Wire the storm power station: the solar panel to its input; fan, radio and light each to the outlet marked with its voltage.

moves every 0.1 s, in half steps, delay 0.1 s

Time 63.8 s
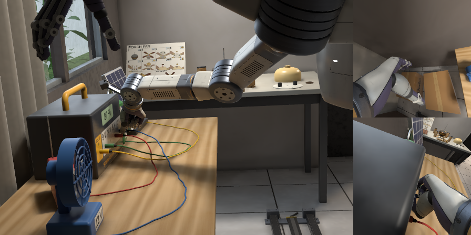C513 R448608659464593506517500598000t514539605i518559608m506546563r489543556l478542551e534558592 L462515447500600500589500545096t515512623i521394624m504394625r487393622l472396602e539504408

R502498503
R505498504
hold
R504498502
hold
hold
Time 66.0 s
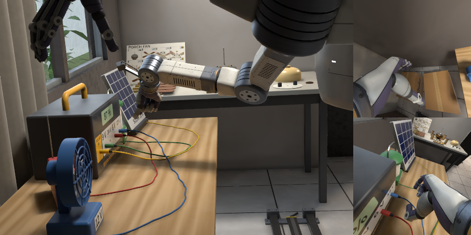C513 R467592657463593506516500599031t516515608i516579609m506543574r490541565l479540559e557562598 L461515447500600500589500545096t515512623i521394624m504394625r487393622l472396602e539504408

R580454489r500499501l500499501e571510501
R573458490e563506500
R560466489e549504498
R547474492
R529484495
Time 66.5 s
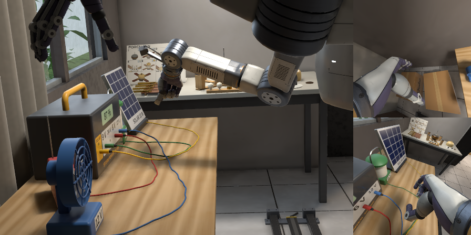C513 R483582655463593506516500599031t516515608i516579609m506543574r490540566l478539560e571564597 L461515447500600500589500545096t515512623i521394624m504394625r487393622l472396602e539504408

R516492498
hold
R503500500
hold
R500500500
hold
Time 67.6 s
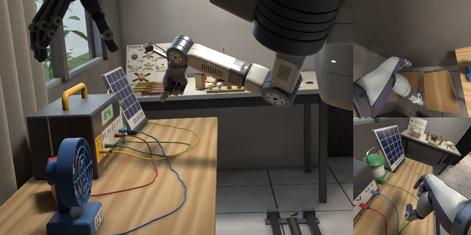C513 R486581654464593506516500599031t516515608i516579609m506543574r490540566l478539560e572564597 L461515447500600500589500545096t515512623i521394624m504394625r487393622l472396602e539504408

hold
hold
hold
hold
hold
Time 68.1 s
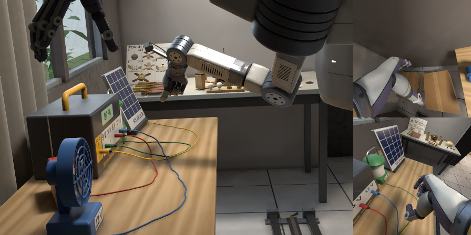C513 R486581654464593506516500599031t516515608i516579609m506543574r490540566l478539560e572564597 L461515447500600500589500545096t515512623i521394624m504394625r487393622l472396602e539504408

done
